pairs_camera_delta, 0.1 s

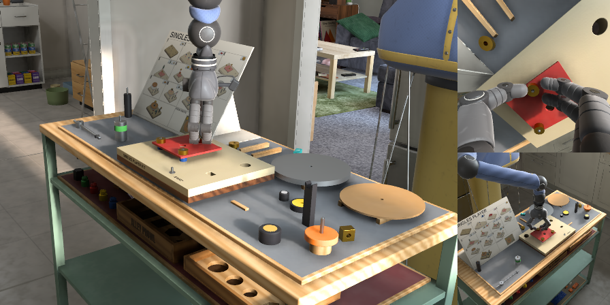R -65 -32 1373, -3 94 34, -7 33 -94, 23, tips 0 -22 159, 15 21 161, -15 26 161. Base. Camera 500, 3 -94 -33

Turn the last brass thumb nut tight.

position x=+0 y=-1 z=+0 rotation rx=+0.9 ry=-22.3 rz=-8.1 grip=-3 thumb thumb_x=+0 thumb_y=+0 thumb_z=+0 index index_x=+0 index_y=+0 index_z=+0 middle middle_x=+0 middle_y=-5 middle_z=+0 | base forward=+0 left=+0 turn_left=+0.0
